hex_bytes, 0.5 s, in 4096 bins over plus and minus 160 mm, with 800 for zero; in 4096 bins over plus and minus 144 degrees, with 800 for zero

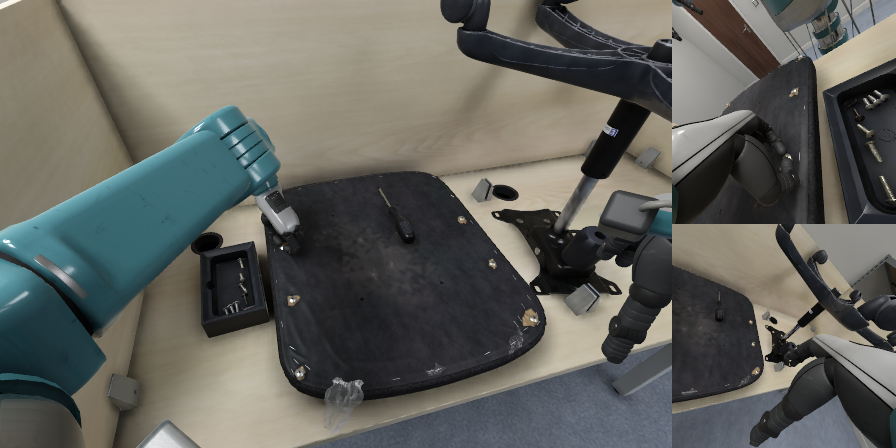R 253 251 174, 0 100 0, 51 0 86, 96, tips 15 -12 123, 21 106 124, 4 106 125. L -110 531 485, 1 100 1, -74 0 67, 1, tips 19 -35 105, 19 -57 107, 6 -44 67. Camera 596, 0 69 73, 100 0 0

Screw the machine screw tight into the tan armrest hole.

7FF80080080080080000080080080080080080080080080080D7F57FF8068008BBFFF800800800800800800800800800
